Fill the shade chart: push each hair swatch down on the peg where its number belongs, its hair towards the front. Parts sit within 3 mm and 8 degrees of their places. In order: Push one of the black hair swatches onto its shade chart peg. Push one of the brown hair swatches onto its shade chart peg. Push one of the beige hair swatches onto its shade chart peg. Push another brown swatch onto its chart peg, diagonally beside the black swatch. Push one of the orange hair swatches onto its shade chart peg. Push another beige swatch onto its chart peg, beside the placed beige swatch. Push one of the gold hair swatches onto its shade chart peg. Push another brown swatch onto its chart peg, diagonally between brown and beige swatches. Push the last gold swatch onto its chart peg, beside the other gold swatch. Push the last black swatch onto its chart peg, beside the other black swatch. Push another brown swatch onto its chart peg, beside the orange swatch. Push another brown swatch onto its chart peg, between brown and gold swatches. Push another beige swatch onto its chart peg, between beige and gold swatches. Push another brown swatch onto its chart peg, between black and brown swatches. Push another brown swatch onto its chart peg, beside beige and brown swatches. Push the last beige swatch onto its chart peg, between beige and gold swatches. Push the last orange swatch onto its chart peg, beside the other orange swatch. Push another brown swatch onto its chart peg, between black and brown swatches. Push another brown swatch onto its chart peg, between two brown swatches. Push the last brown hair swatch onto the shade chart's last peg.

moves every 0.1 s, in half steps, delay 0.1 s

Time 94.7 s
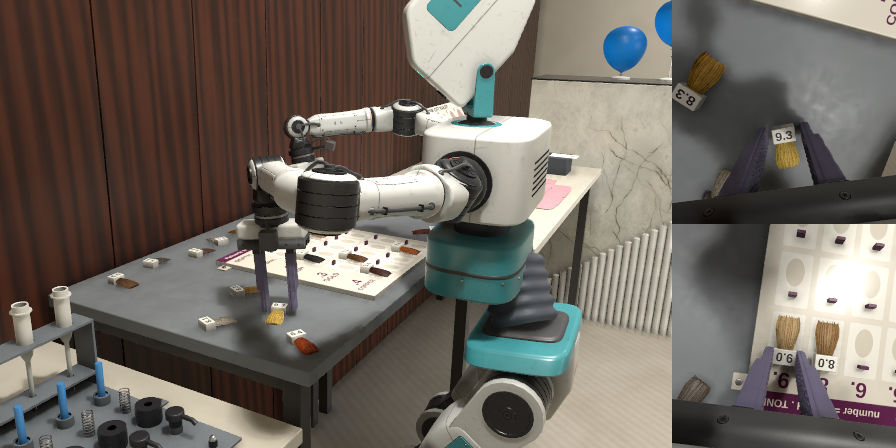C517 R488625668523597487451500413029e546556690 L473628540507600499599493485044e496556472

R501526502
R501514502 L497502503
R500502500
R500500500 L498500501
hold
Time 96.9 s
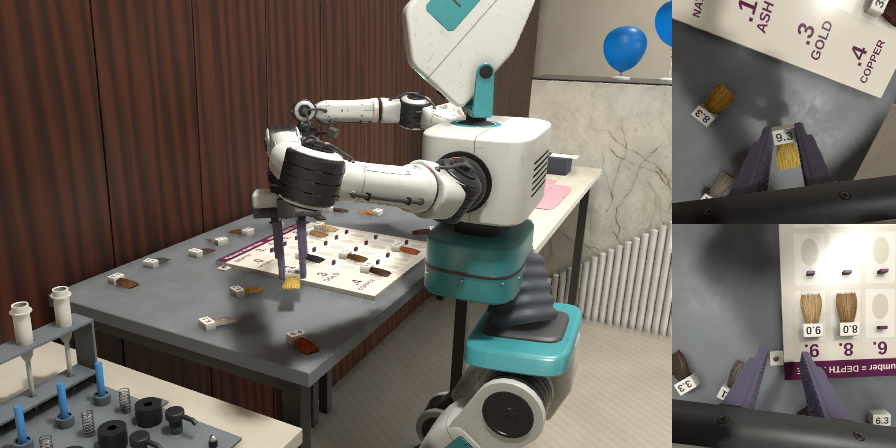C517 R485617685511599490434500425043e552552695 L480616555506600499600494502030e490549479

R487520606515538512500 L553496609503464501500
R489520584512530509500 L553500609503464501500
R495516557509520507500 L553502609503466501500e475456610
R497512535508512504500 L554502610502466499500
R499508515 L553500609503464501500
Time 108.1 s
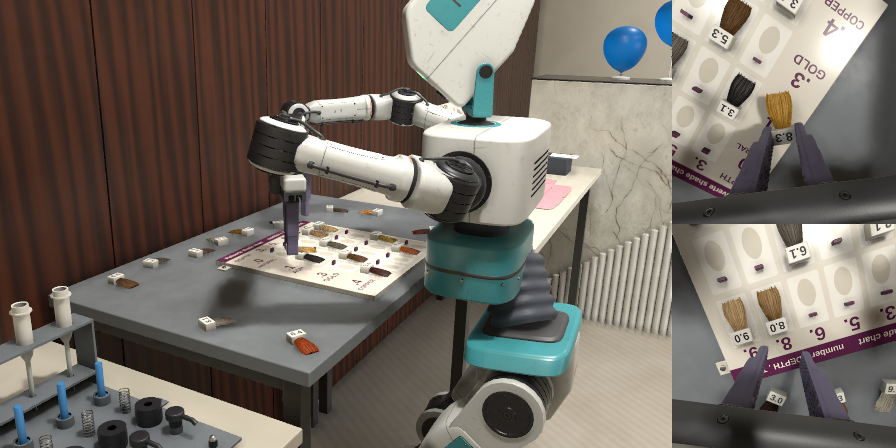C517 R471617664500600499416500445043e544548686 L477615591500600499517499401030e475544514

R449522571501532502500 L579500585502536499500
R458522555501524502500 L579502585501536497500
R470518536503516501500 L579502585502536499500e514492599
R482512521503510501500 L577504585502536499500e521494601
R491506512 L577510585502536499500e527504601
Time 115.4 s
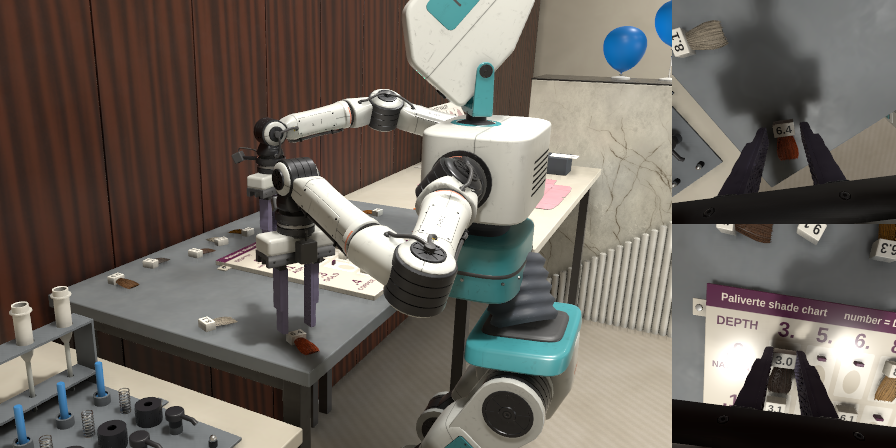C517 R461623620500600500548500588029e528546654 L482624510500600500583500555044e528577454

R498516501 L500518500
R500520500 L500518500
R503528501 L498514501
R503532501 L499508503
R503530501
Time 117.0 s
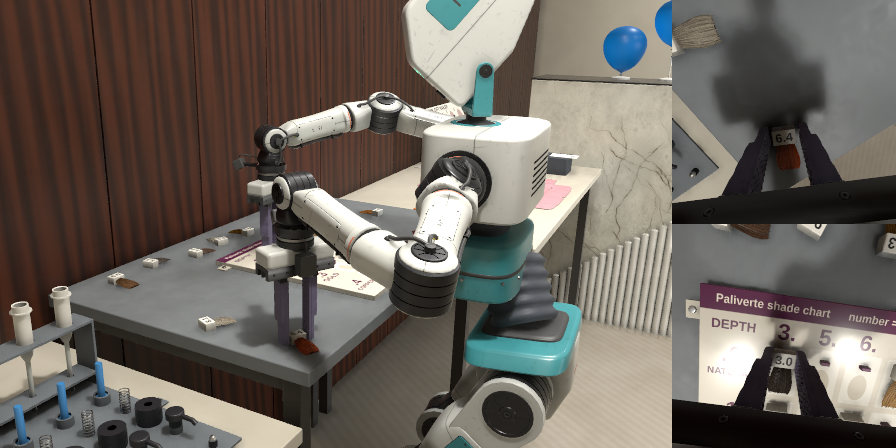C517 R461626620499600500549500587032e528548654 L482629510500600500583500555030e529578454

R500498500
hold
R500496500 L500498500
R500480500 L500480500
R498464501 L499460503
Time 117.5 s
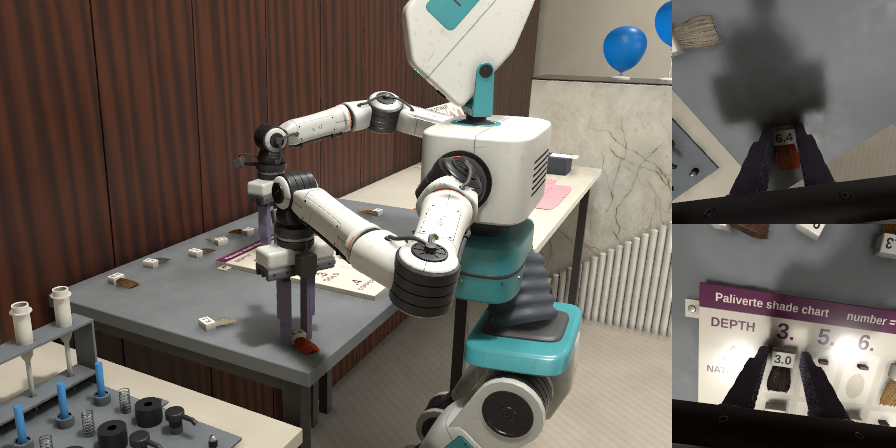C517 R461625620500600501549500587043e528547654 L482629510500600500583500555030e529578454

R495466510501500502500 L494452513500498500500
R488476525501500504500 L487452528500496500500
R476482551505500507500 L476462557500492500500
R466486573506500511500 L473472586500490500500
R459492589507500513500 L489484608500488500500
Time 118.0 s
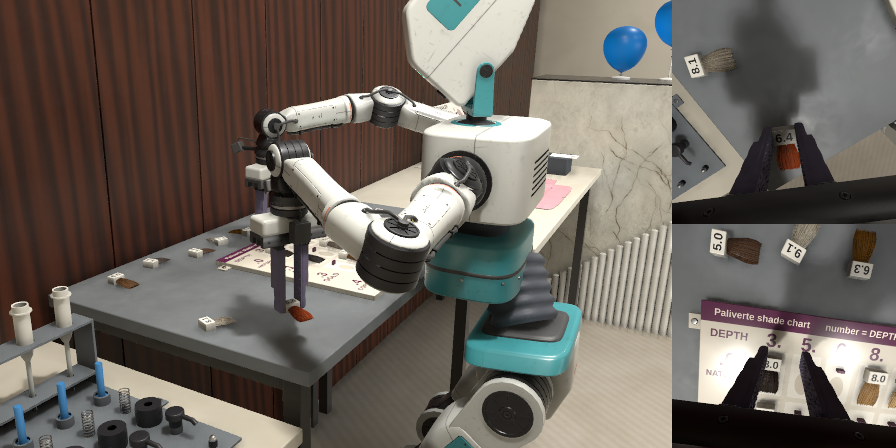C517 R457618628496600503549500587043e529544656 L478617520500600500581501559030e518570457

R455498596507500514500 L509492618502486499500
R455508594510500516500 L525496619502488499500
R456514592510502516500 L535498619503488501500e425434582
R463518581507502513500 L545500616503488501500e433436592
R470516566506500511500 L552500611502488499500e440444600
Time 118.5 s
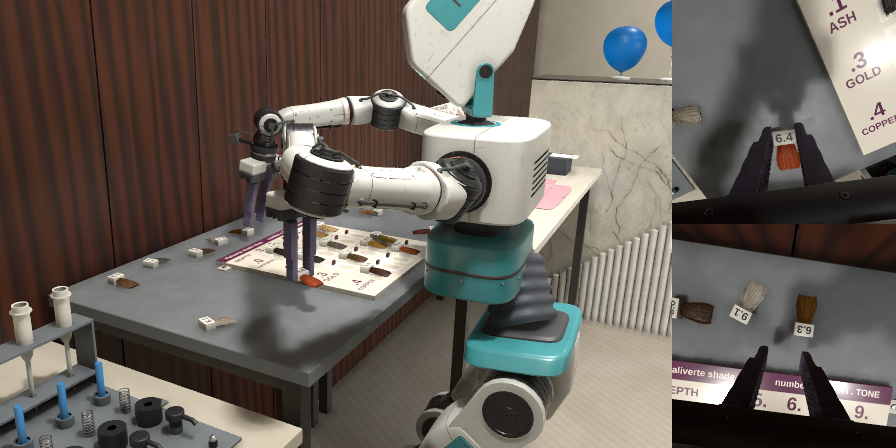C517 R445619654482598510550500587043e530547663 L483615552499600499573501568030e493550475

R479514541505500509500 L562502605504488499500e450450606
R485510524504500505500 L571502600504488499500e461452607
R494504513 L581500592504488499500
L589500585502486499500
L594502581502486499500
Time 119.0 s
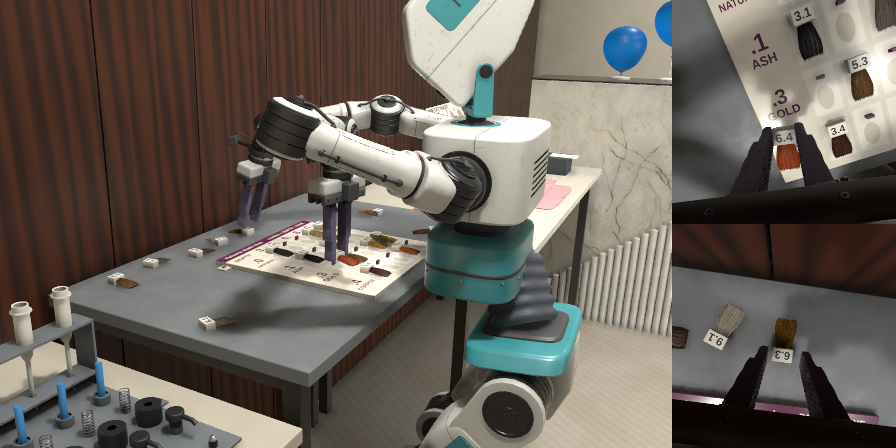C517 R441622663478597513549500587043e530550664 L502615580499600499565501576030e480536506

L594506581502486499500
L587512586502484499500e517472632
L575516592502484499500e528480628
L558520586504486499500e527496607
L540522573503490497500e522506581
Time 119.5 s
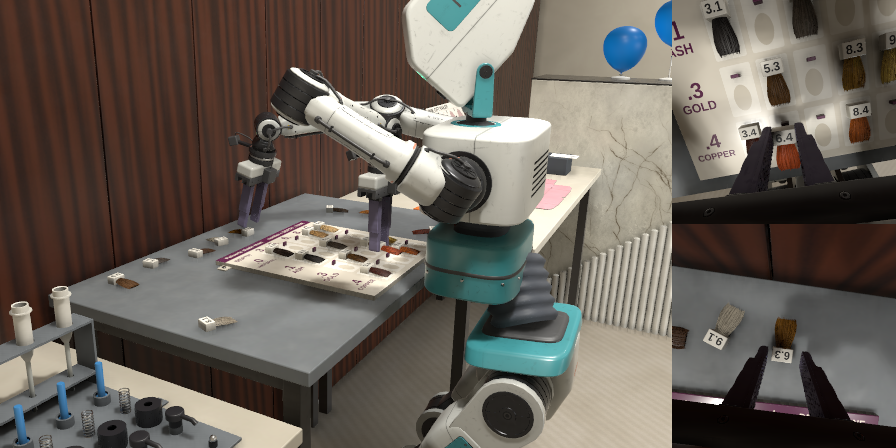C517 R441622663478597513549500587043e530550664 L525618603499600499553502585030e483527543

L524518551504492499500e517508554
L513512531e511506530
L505506515502498499500
hold
L500500500
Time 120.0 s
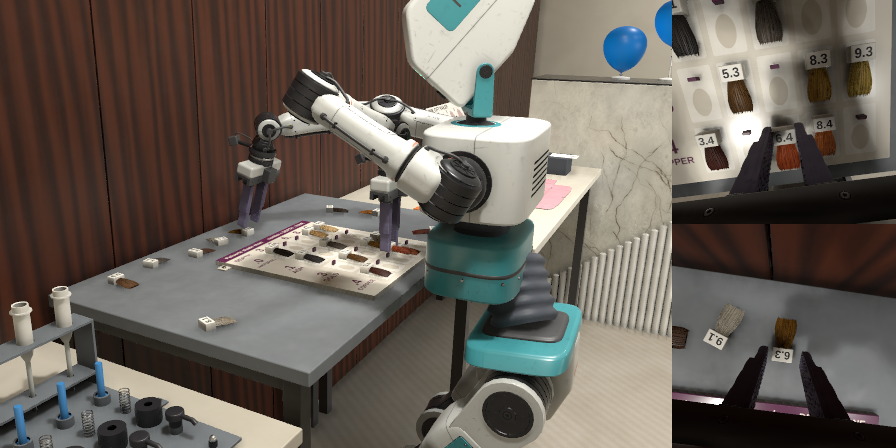C517 R441622662478597513549500587043e530550664 L531622613500600500548500588029e487529558

hold
R500502500
R500508500 L498506501
R500514500 L496512501
R500518500 L497514503
R500520500 L499516503
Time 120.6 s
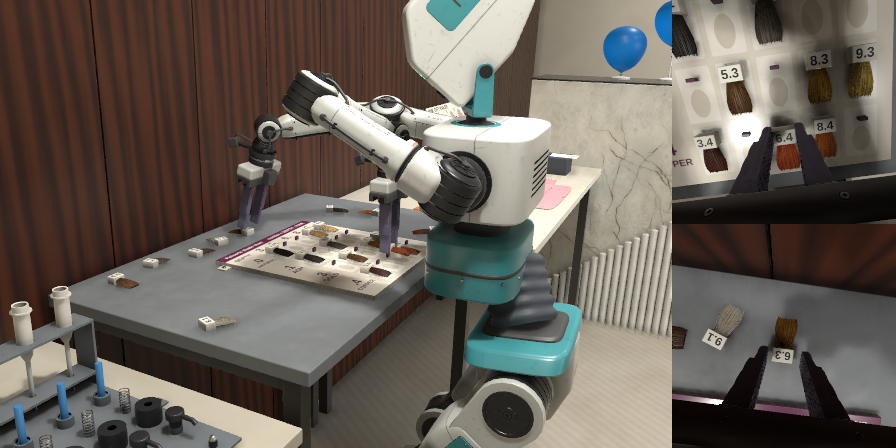C517 R441623662478597513549500587043e530551665 L530623613500600500548500588029e487529558

R500520500 L500516500
R500518500 L500518500
R500514500 L499524498
R500508500 L499526498
R498504501 L499522498
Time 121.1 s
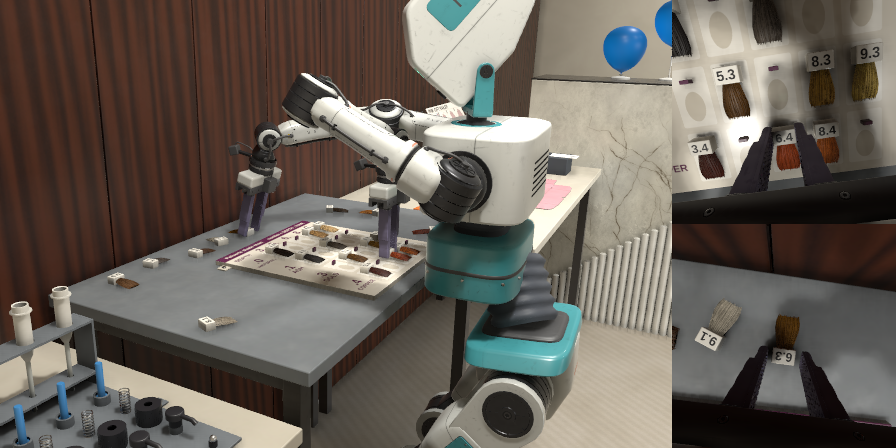C517 R441628662478597513549500587043e530553665 L530626614500600500548500588029e486531559

hold
L499510498
L499500498
L499498498
hold
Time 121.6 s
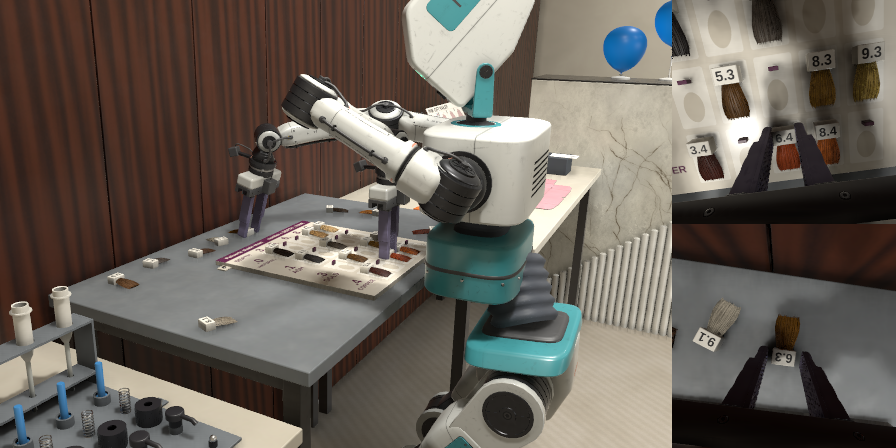C517 R441629662478597513549500587043e530554665 L530626614500600500548500588030e486531559

hold
hold
R500500500500500500473 L500498500500500500514
hold
hold
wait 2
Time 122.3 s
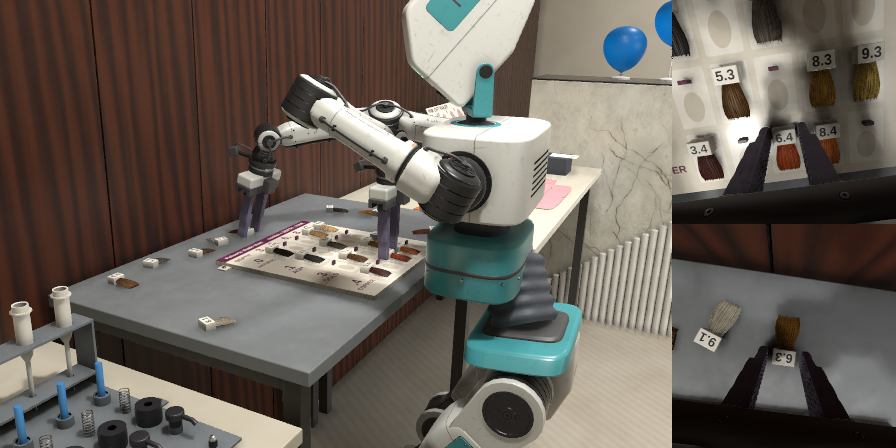C517 R441629662478597513549500587043e530554665 L530626614500600500548500587044e486531559

hold
hold
hold
hold
hold
R500496500 L500498500
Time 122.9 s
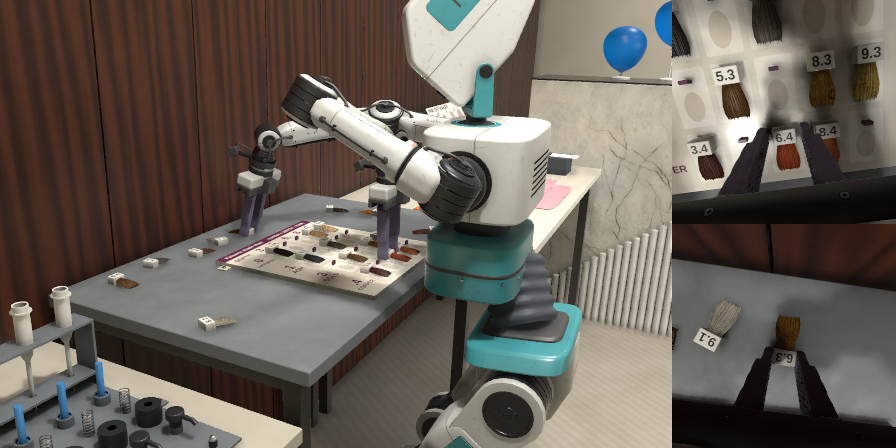C517 R441629662478597513549500587029e530554665 L530626614500600500548500588043e486531559

R500480500 L500480500
R502462499500498500500 L499464498
R509456495500490500500 L490462491500506500500
R518458490500478500500e521460524 L478466478498514501500
R532468482500458500500 L458474458500526500500
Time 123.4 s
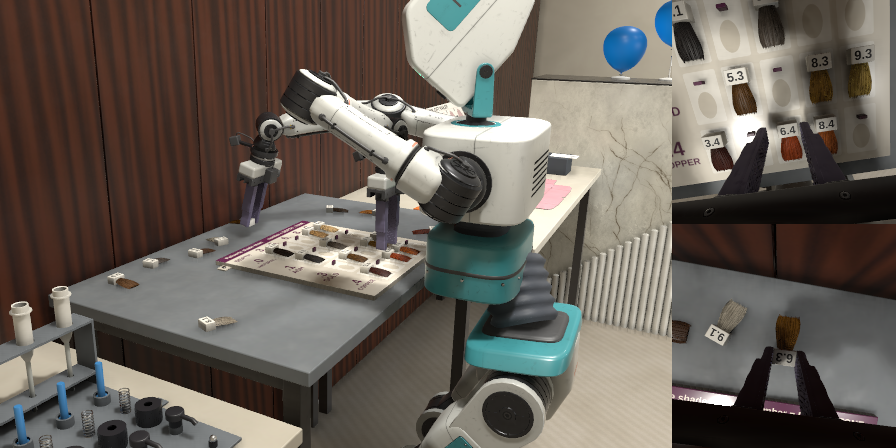C517 R442621662477597512544500590029e531550666 L528619612500600500551500586043e486528556

R546476473500440500500 L440480438500538500500
R556484467499428498500 L427488426498546501500
R562492465499420498500 L422494422498548501500
R563498463497418499500 L418498418498550501500
R563500463497418499500 L420500416498552501500e492534382
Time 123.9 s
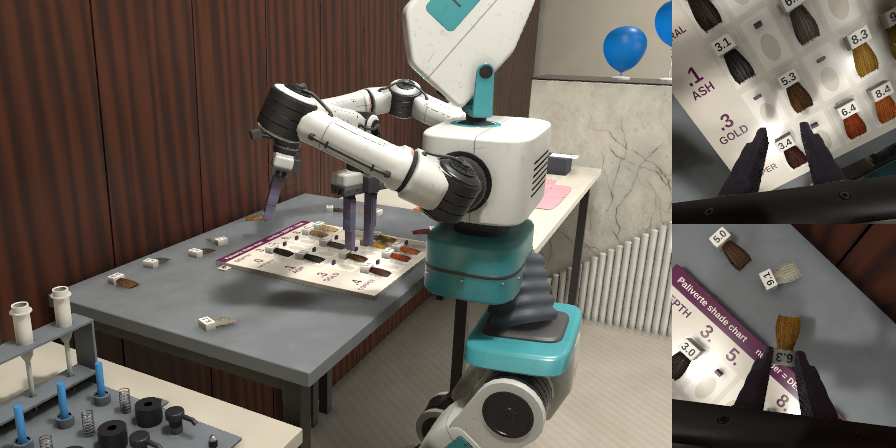C517 R457616654474596496482499598029e543542682 L510615594500600500580500560043e478533530

R566502464499416498500 L418500418498552501500e504534384
R566502464499418498500 L418500418498550501500e515536391
R563502463499418498500 L418500418498550501500e522536395
R564500465499418498500 L418500418498550501500
R564500465499418498500 L416502419498550501500
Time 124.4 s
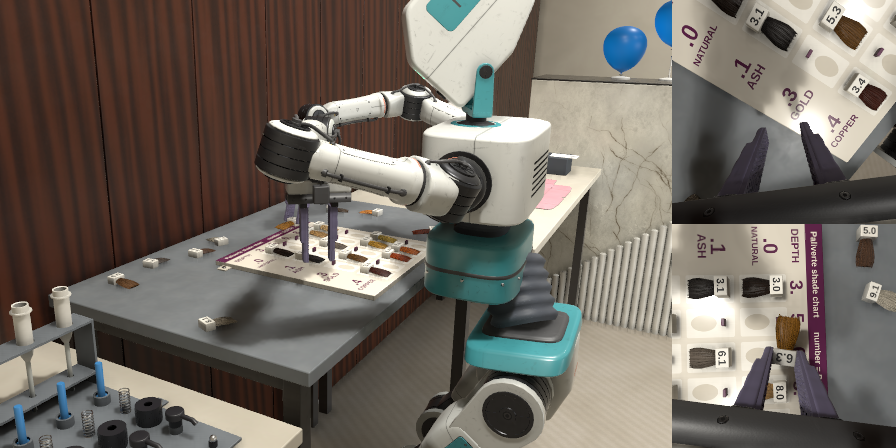C517 R475616644485597479417500556029e551545692 L488615571501600500599499515043e480543498

R564502465500418500500 L416502419498550501500
R564502465500418500500e498506501 L416500417499552503500
R564500465502416499500 L416500417499552503500
R566502464501416497500 L416504417498550501500
R565506467499418498500 L416506419498550501500
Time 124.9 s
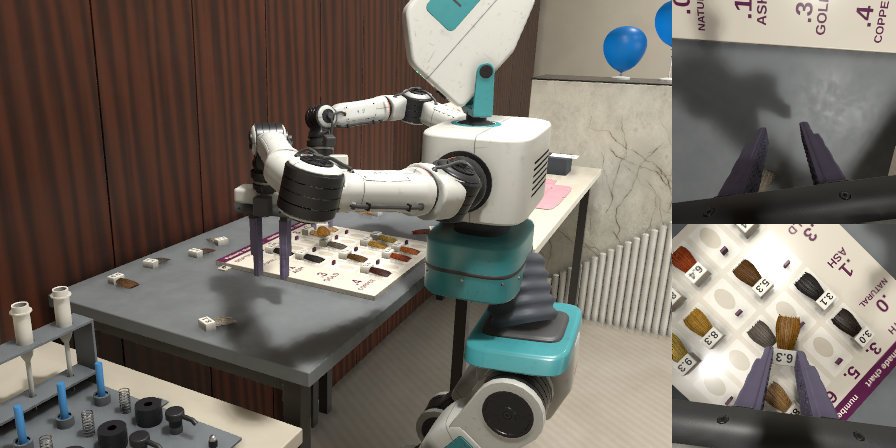C517 R493616634504597475402499480029e552548694 L466615548500600500594500467043e490553478

R563508467500418500500 L416512419499550503500
R562512465500420500500 L417520421499550503500e517510481
R553516471499432498500 L429524430499544503500e509506490
R541516479499446498500 L443524446499534503500e506504494
R529512486500464500500 L460522465498522501500e500502500
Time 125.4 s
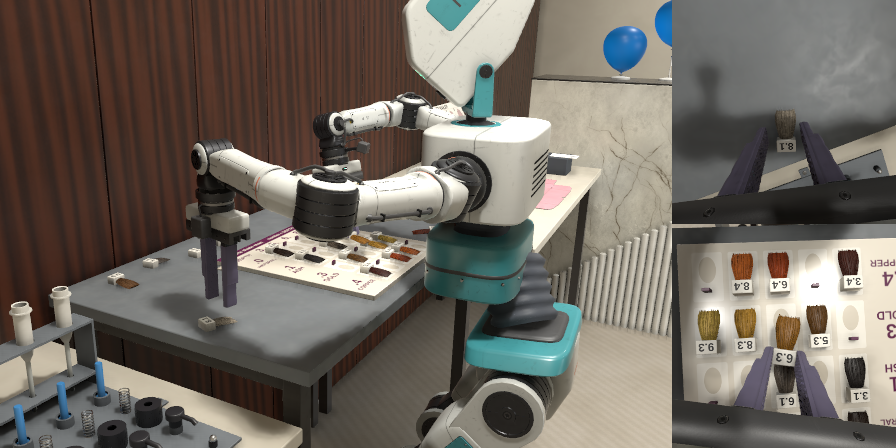C517 R508619626519597483435500424029e548551691 L447619528500600500573500431043e496558472

R518510490500478500500 L476516479498514501500e498506501
R507506495 L488508489e500502500
R502502499500498500500 Le500500500
L499498503501500502500
hold
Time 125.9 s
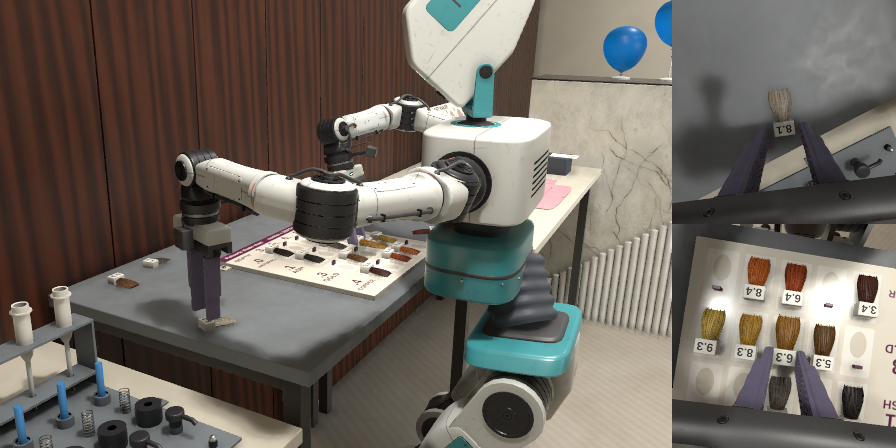C517 R512621624522597487452500413029e546552689 L441623522500600500564500423043e496559472

L500502500
R497506499 L500506500
R496512499 L502512499
R496516501 L502518499
R498516501 L500522500
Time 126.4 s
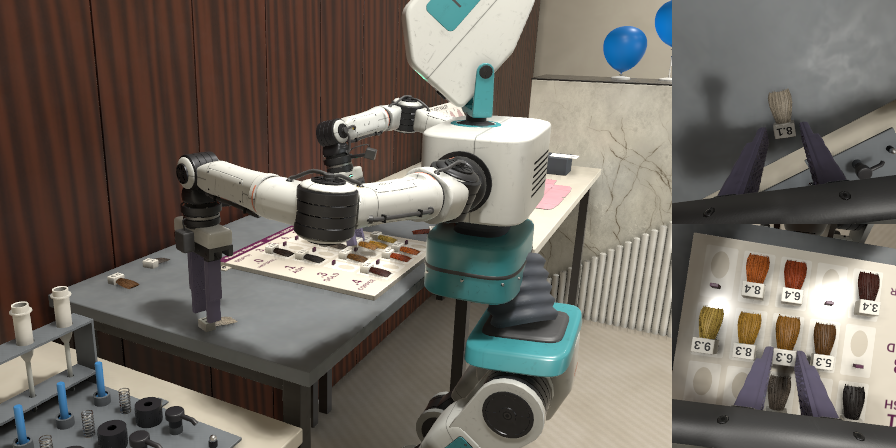C517 R512622624522597487451500413029e546553689 L441624523500600500564500423043e496559471

R500516500e500498500 L498520501
R500518500e500498500 L500518500
R501526502e497508499 L500514500
R501530502e498516501
L498504501
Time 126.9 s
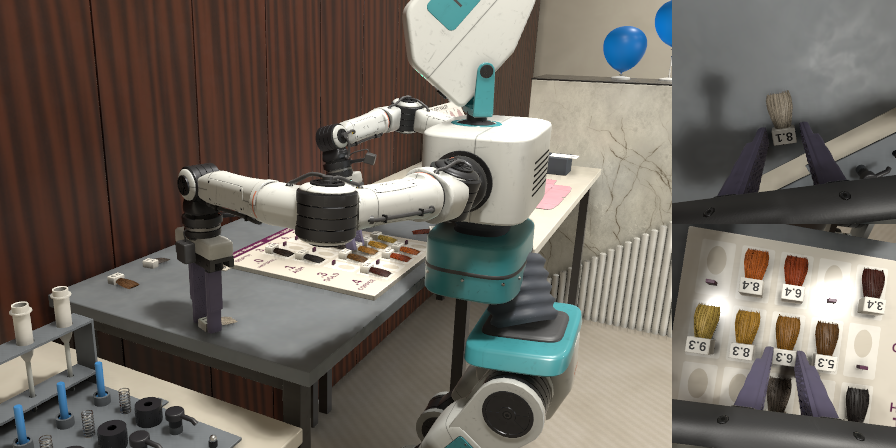C517 R512625624522597487452499413029e545553689 L441629523500600500564500423043e496560471

hold
R501510502
R501500502
R501498502
hold
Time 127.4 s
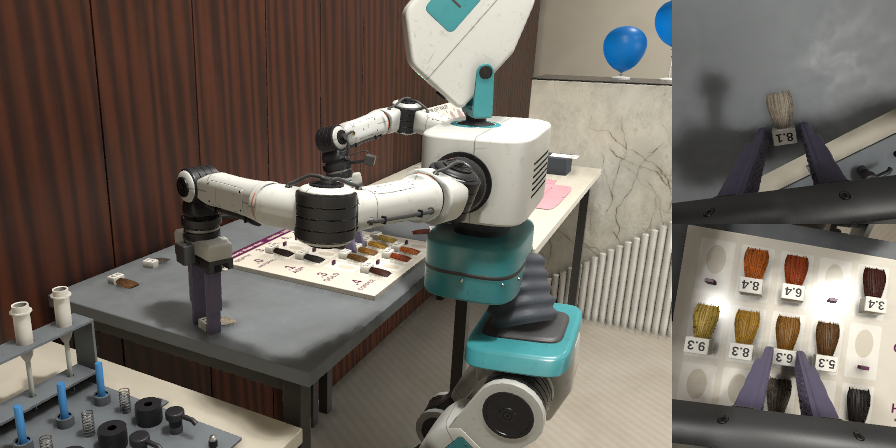C517 R512626624523596487452499413029e545554689 L441630522500600500564500423043e496560471

hold
hold
R501498502502502499514 L501500502500500500473
hold
L502500499
hold
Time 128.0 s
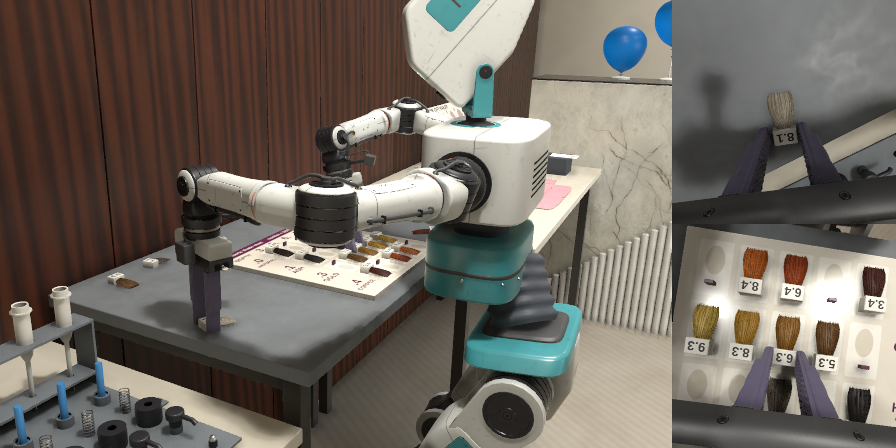C517 R512626624523597487451500413029e545554689 L441629523500600500564500423030e496560471

R500498500
hold
R499496498 L500496500
R500480500 L500478500
R501464502 L501460502
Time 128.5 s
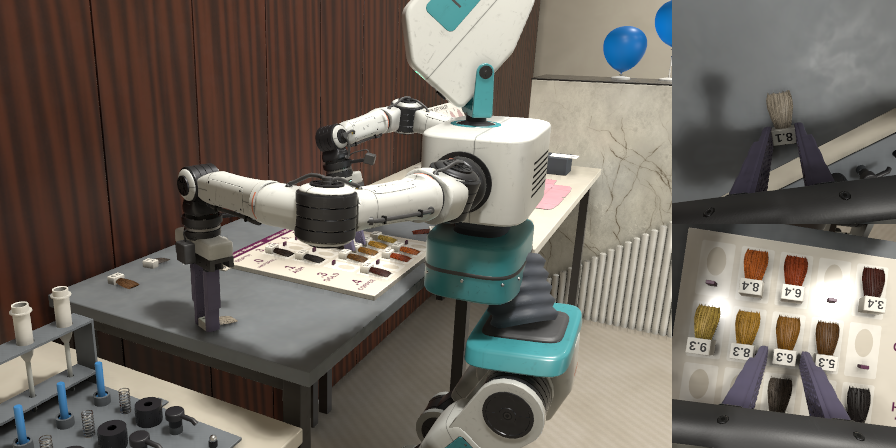C517 R512625624523597488451500413043e545554689 L441628523500600500564500423030e496560471

R498466511501508502500 L505450513500504500500
R495474527501520502500 L512450530500508500500
R493480551501540504500 L527460558500516500500
R487484572503558503500 L542472583499524498500e475476530
R484490588505568502500 L550482601499528498500e468470541
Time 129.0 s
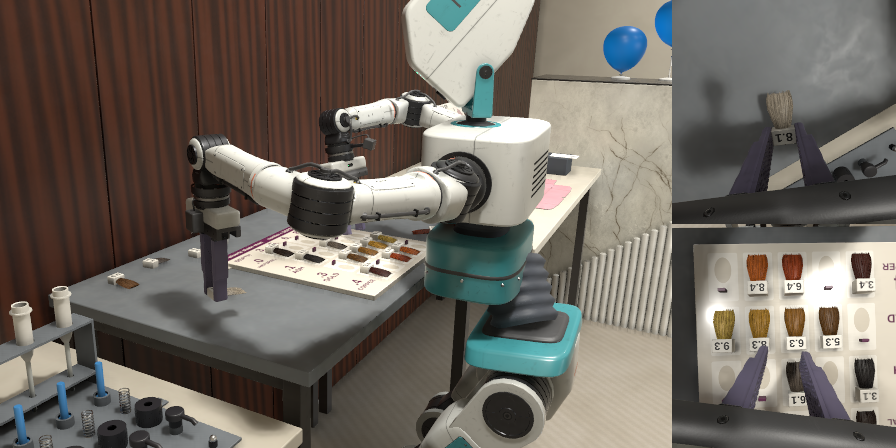C517 R510617632517597484432500426043e551550694 L445617532500600500557500418030e494557473

R483494597506574504500 L553492609500530500500
R483496597508576504500e569494539 L554498610500532500500
R484500599509576501500e559490528 L554498612502532499500
R481500598509576501500 L552500613502530499500
R483500597509576501500 L554502610502530499500
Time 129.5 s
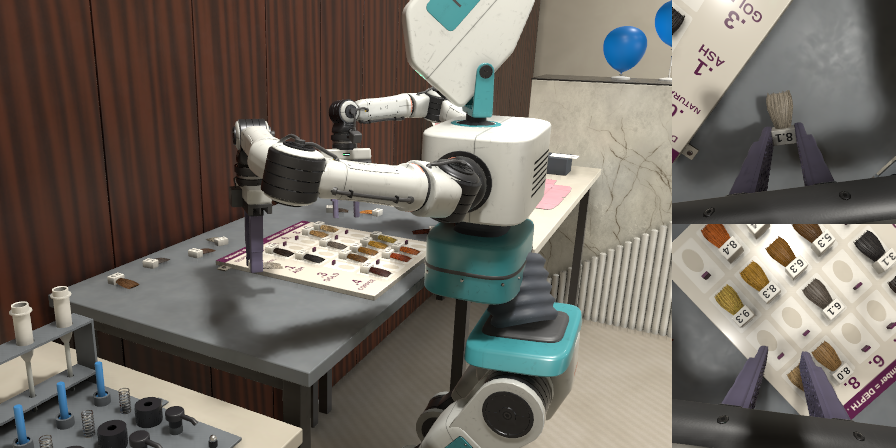C517 R505615659502599483401500489043e569548705 L460614563499600499530500405030e483550489

R484500599508576499500 L554500610502532499500
R484500599508576497500 L554500610502532499500
R484500599508574497500 L554500610502530499500e480484605
R484500599508574497500 L552500613502530499500e487484608
R484504599507576495500 L552500611502530499500e496488609
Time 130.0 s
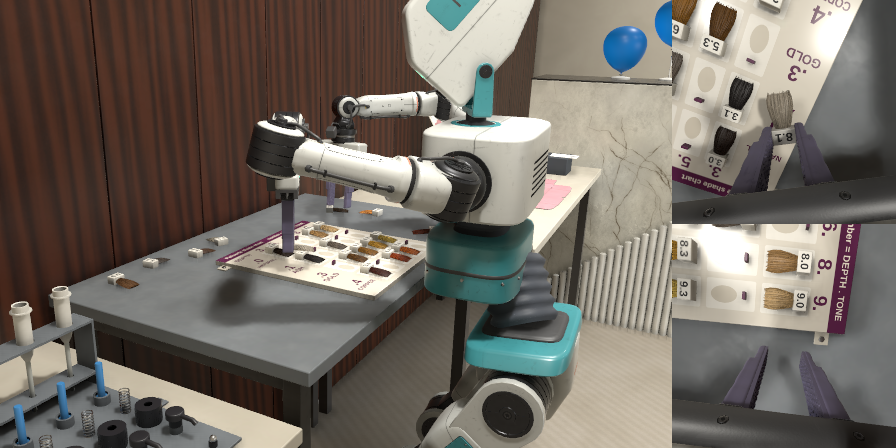C517 R501615686494599492419500559043e578548708 L475615594500600499500499400030e474546516

R483508597506576494500 L554502610502532499500
R483514597506576492500e478496491 L554502610502532499500
R484518594504574494500 L554504610502530499500
R486520581502564495500 L552512611502530499500
R489524565502550495500 L551518609503530501500
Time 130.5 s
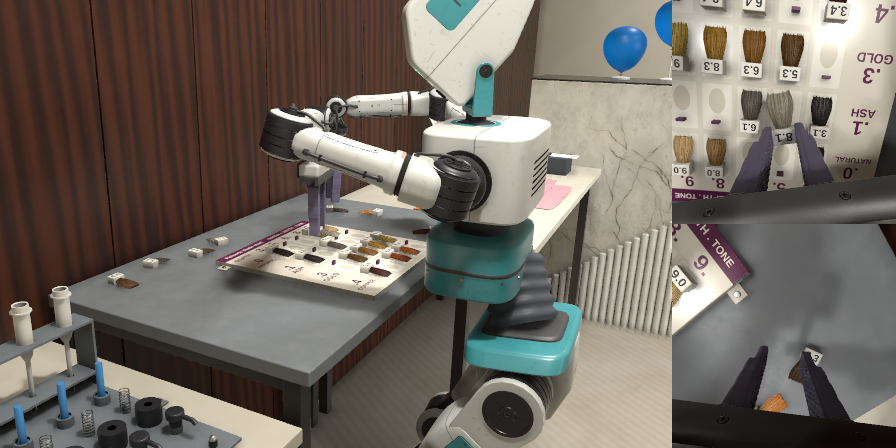C517 R496619713498600499478501598043e573548707 L490616625501600499471499404030e476545548

R492522543503534497500 L544520595503526501500
R496514525502520499500 L534522573503520501500
R498506511 L522518550503514501500
L512514530501508502500
R497500499502500499500 L505506513500504500500
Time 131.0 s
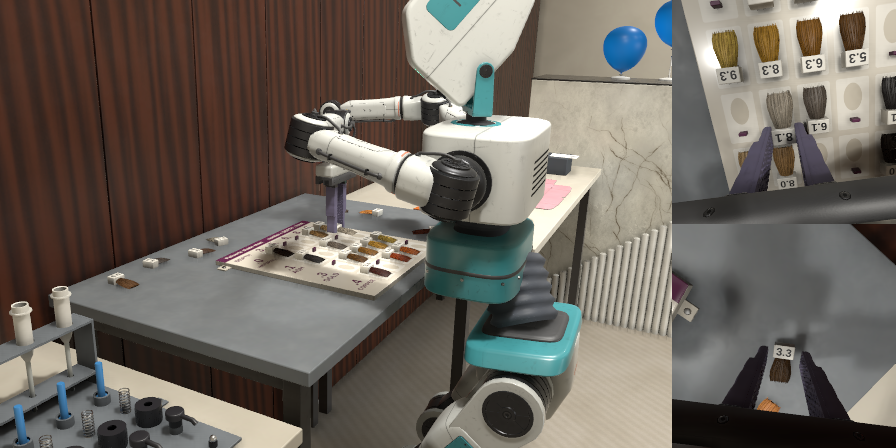C517 R495623722500600499502501600043e568551705 L499620645500600500453500412030e486550571

R500500500
hold
hold
R500506500 L499508498500498500500
R501514502 L499514496502496499500
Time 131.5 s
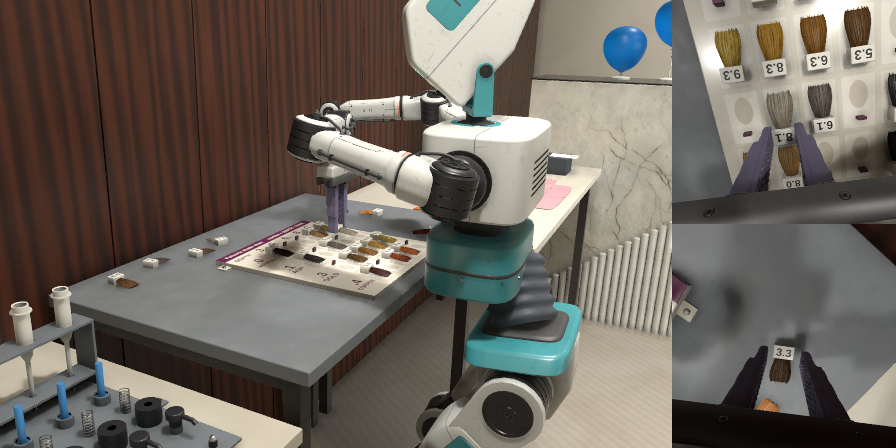C517 R495623722500600500502500600043e568551705 L500621646500600500452500413030e487550573

R503520501 L499516498
R502520499 L500516500
R500520500 L500518500
R500518500 L500520500
R498512501 L500528500
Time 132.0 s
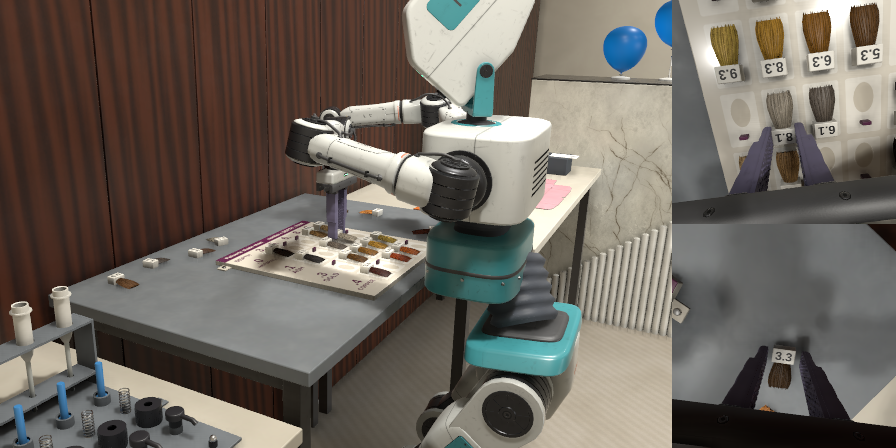C517 R495628722500600500502500600043e568553705 L500625646500600501453501412030e486552572

R498510501 L499532498498500501500
hold
hold
L499510498
L499500498
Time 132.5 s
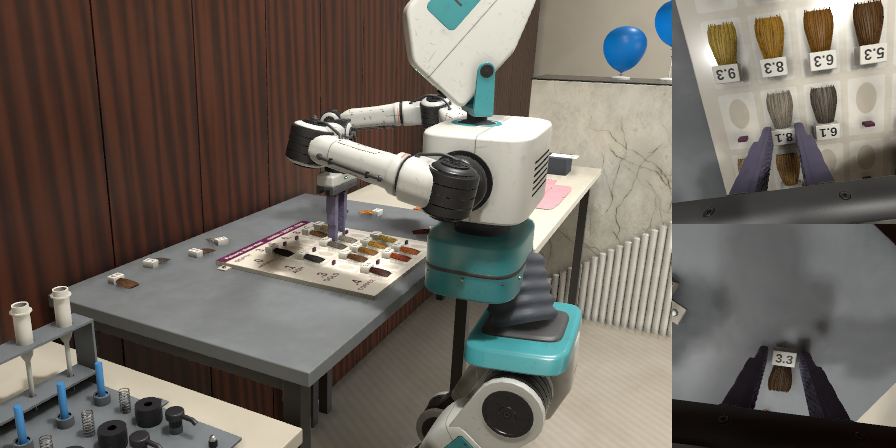C517 R495629722500600500502500600043e568554706 L500626646500600501453501412030e486553572

L499498498
hold
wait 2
R500500500500500500473 L499496498500500500514
hold
hold
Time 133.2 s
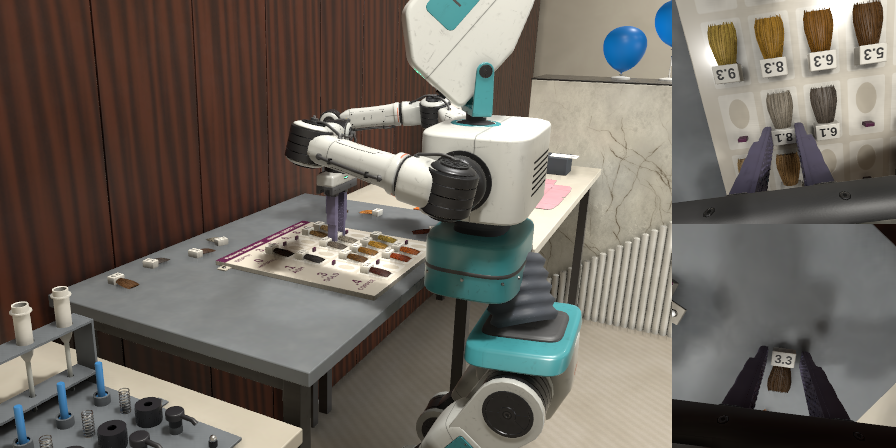C517 R495629722500600500502500600043e568554706 L500626646500600501453501412030e486553572

hold
hold
L501502502
R500498500 L501498502
R500480500 L500482500
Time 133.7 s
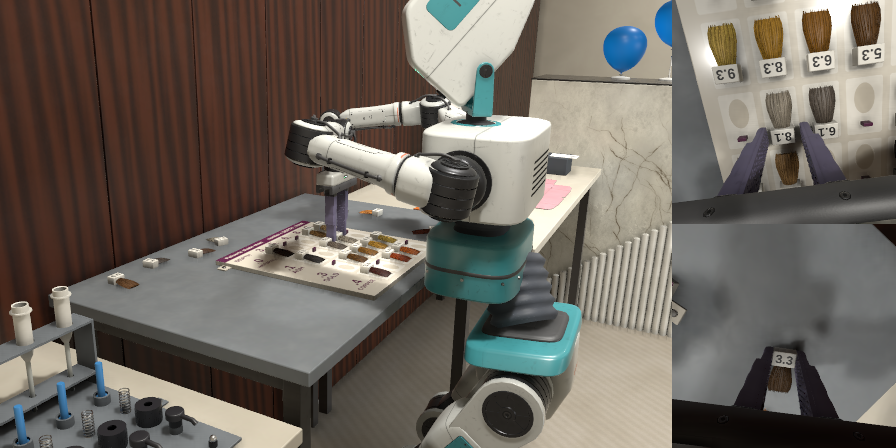C517 R495629722500600500501500600029e568553706 L500626646500600501453501412044e486553572

R501460497 L499464498
R501450485500502500500 L487460492500490500500
R501450468500504500500 L471464485499478498500
R502460438500506500500 L444472469498458494500
R502472408498510501500e512472498 L422480453497440491500
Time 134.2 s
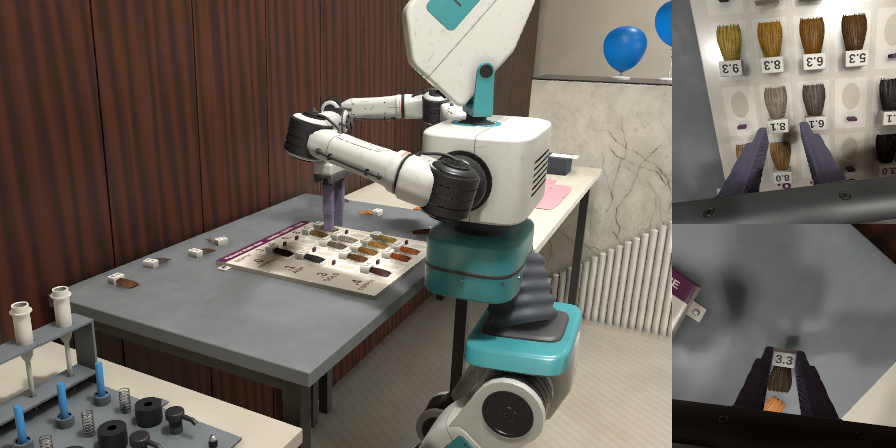C517 R495619718500600500503500600029e569549705 L497618644501600500460501408044e485549570

R501484389498514501500 L405488442498428488500e468496439
R503492380497514499500 L396494439500422487500e468498428
R503496376499514498500 L393498438502420489500
R503498376499514498500 L393500438502420489500
R503500376498514501500 L393500438505420490500
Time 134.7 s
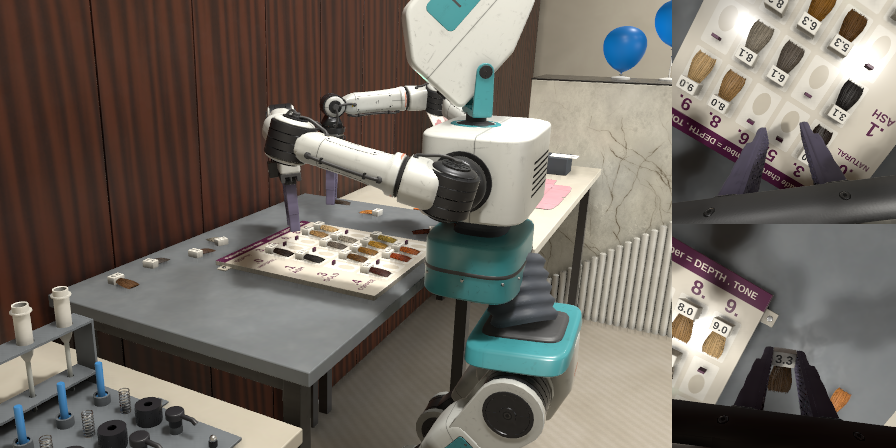C517 R496615688500600501515499599029e569543704 L471615629511599504527501404044e477548552

R501500377498514501500 L394500440506420492500
R501498377497514499500e458476466 L394500440507420491500
R502500379497514499500e454474459 L394500440508420493500
R504500378498516501500 L394500440509420497500
R504500378498516501500 L394500440512420498500
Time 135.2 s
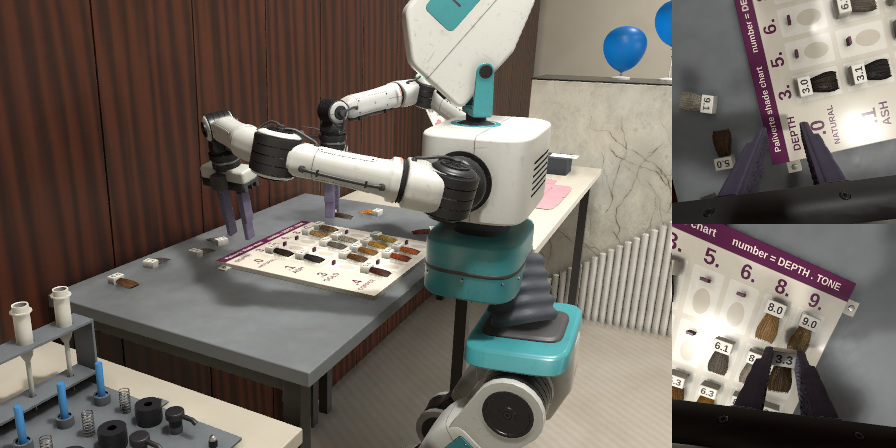C517 R497615654500600500528500596029e559537695 L441615611511597520587500451044e472551534

R503502376498514501500 L391500438513420500500
R501506377500514500500 L391502438511420500500
R502512379500514500500 L394502440511420502500
R503516382498514501500 L393506438512420504500
R502520397498512501500e460496429 L391512437511420507500e501500485
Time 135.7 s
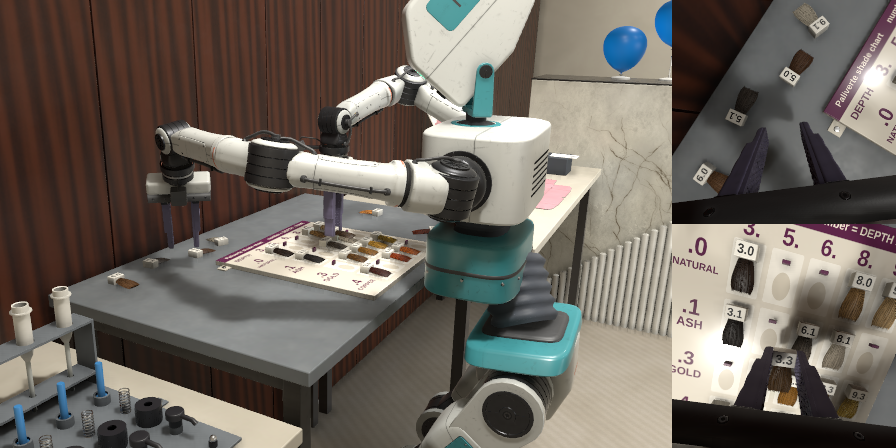C517 R498616620500600501541499591029e543533677 L411615594491594532596500526044e472554521

R501520419498510501500 L394516440509422507500
R500516445 L411518451507432508500
R501512468498504501500 L429522461505446507500
R499506485 L451518475502464506500
L471512485501478504500
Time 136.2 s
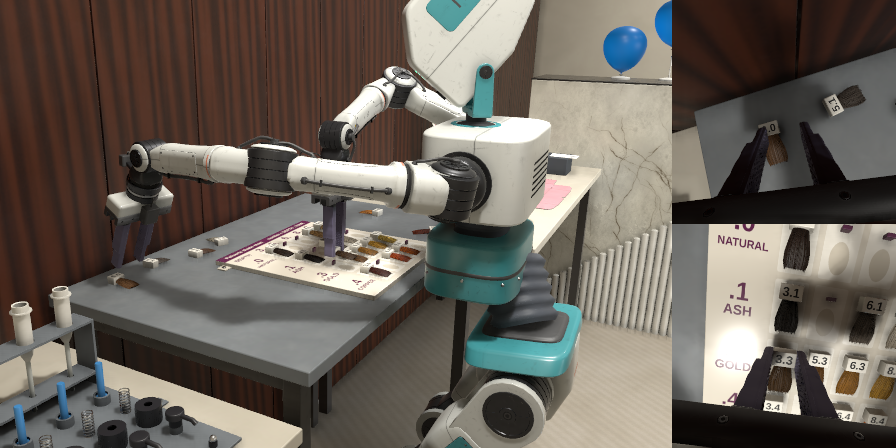C517 R498621600500600500549500587029e536533662 L386620579466591525559499581044e472556521

R501500502 L487506492
L496502499499498503500
hold
R500500500
hold
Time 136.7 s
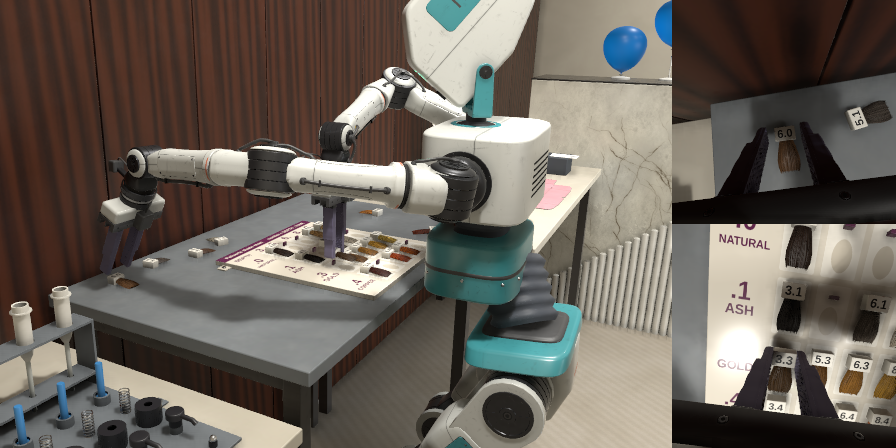C517 R499621600499600500549500587029e535533662 L381621577462590522550500586044e472557523

R502506499 L501506502
R502512499499498498500 L499514504
R502516499 L499520504
R501516502 L499522503
R501518502 L500520500
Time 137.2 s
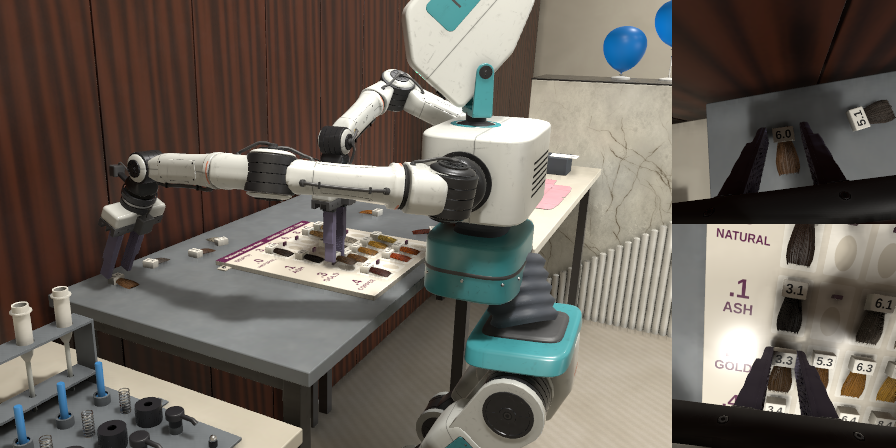C517 R499624599500600500548500588029e535534662 L381624577462590522550500586044e471558524

R500518500 L500516500
R500524500 L500512500
R502528499 L500510500
R503524501
R503518501
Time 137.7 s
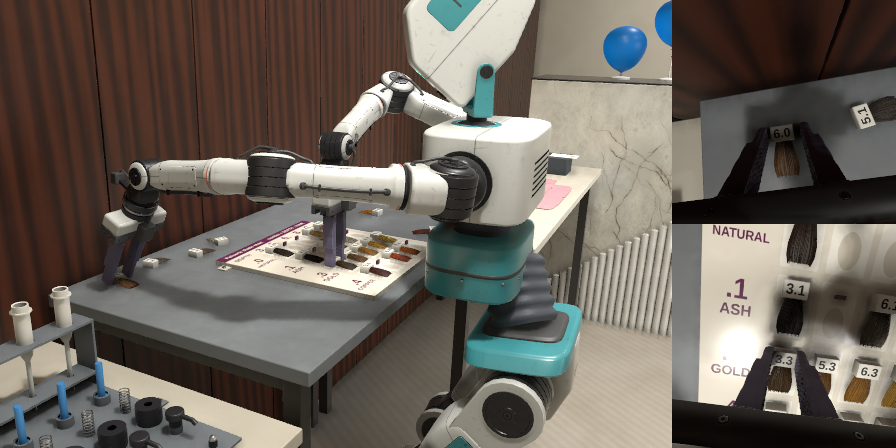C517 R499626599500600500548500588029e534536662 L382628577462590522550500586044e471560524

R503508501
R503498501
R503496501
hold
hold
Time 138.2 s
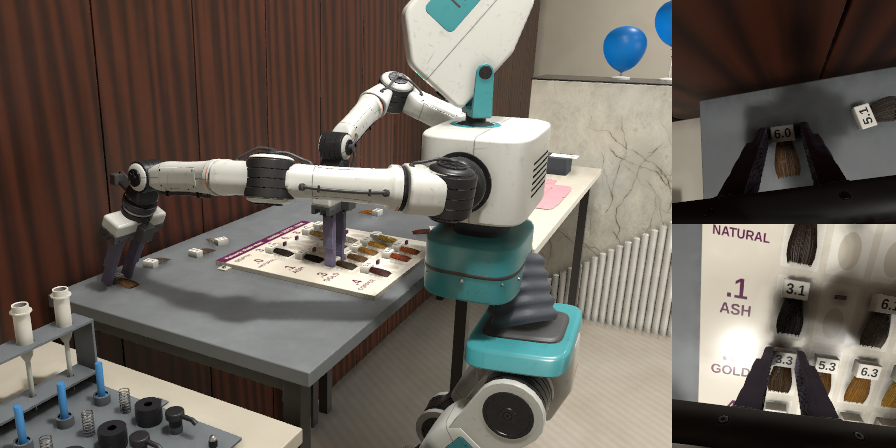C517 R499626599500600499548501588029e534536662 L381628577462590522550500586044e471560524

hold
R500500500500500500500
hold
hold
hold
R500500500500500500514 L500500500500500500473
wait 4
